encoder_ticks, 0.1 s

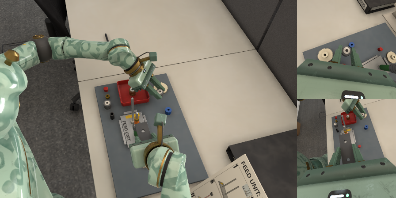R joints 77 50 -42 133 -119 89 -23, 473 -97 197, 23 67 -71, 95 -33 0, 35. L joints 80 36 -62 97 -128 66 -21, 656 76 84, 41 -58 -70, -82 -57 -1, 26. Torso joints 151. Camera 264 -371 866, 35 46 -81, 82 -57 3
2920,2617,1575,3558,698,3063,1781,35,2958,2461,1345,3147,593,2800,1806,26,151

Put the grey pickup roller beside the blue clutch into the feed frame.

2920,2617,1575,3559,697,3063,1781,0,3008,2490,1358,3193,654,2859,1762,1,151
